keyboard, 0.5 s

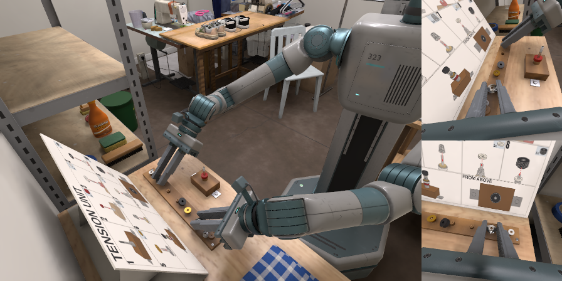R -187 569 526, -55 66 -52, -68 0 73, 24. L -55 569 374, -70 60 38, 48 0 88, 23. Base. Camera 600, -3 63 78, 100 4 0

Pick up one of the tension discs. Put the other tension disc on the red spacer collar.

R> d10 r38 s1 x10 L> r40 w1 x8
